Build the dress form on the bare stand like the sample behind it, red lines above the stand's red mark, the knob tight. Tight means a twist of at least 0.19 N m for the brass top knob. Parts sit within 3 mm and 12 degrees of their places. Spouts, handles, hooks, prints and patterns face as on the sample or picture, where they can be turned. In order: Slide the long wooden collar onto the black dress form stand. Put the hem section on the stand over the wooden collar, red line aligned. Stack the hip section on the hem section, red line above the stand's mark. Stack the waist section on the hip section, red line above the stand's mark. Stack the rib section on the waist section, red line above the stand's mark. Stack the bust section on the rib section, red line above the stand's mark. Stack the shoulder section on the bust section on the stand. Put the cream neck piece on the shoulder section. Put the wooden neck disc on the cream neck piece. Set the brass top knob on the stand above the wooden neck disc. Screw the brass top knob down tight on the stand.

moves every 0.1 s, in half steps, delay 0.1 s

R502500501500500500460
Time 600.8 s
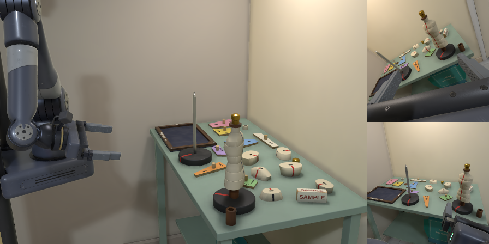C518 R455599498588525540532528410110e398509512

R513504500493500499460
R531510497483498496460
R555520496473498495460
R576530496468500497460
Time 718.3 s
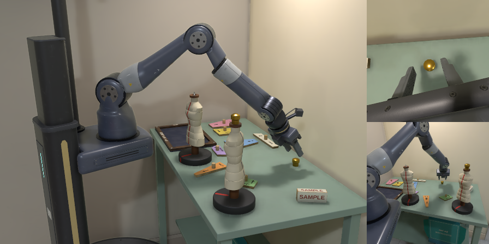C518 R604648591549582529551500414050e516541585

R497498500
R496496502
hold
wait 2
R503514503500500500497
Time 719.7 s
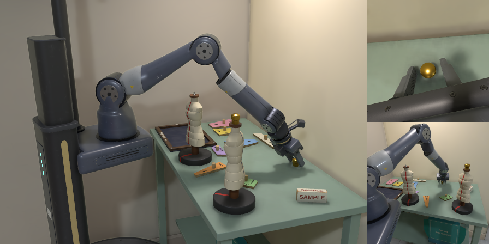C518 R607659593549582529551500414047e521550585

R497498500500498500460
R497498500500498500460
R498498499500500500460
R498498499500500500463
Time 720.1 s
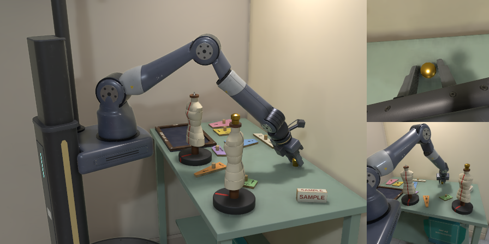C518 R607659593549582529551500414028e521550585

hold
hold
R499494502
R499474502
R493452502
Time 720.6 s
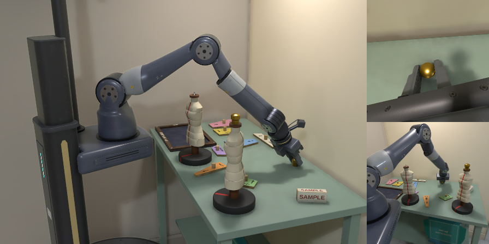C518 R607659593549582529551500414026e520549585

R475430505498498499500
R451420512500494500500
R433418518502492501500
R422424519500490503500
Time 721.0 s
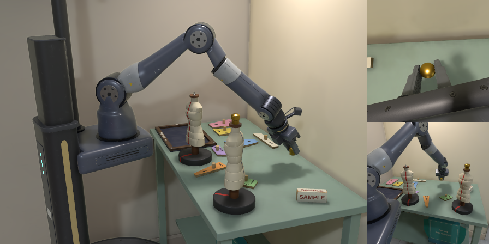C518 R600644595549582530553499415026e511534587

R418428520497488503500
R417432522499490502500
R417434522500490503500
R415434521500490503500
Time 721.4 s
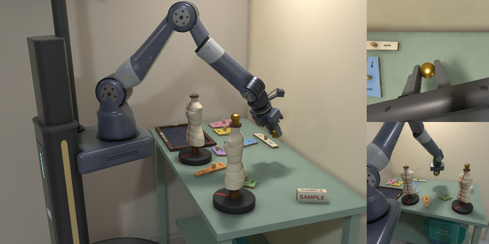C518 R582629600546583533559499420026e497518589

R414434522502488501500
R414434522500488500500
R412434521500490500500
R412436521502490501500
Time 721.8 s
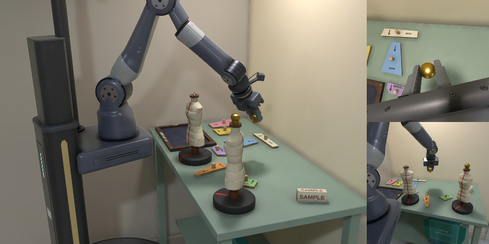C518 R564615604542583536566499425026e478505592

R411436523503490500500
R414438522503490500500
R411438523503488500500
R411440520503488500500
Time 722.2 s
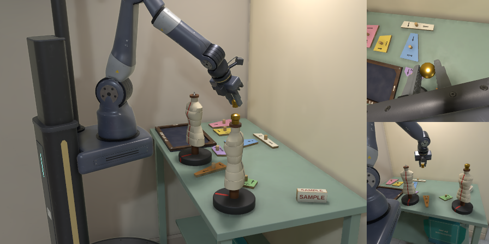C518 R545602609540582540571500429026e456498596

R408442520503490500500
R408446517503490500500
R407456512500490500500
R411468507500490500500
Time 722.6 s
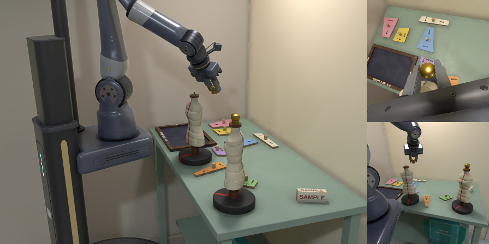C518 R525590613538581545576500435026e431496600

R429482501499492502500
R450494498497494500500
R476500498497496500500
hold
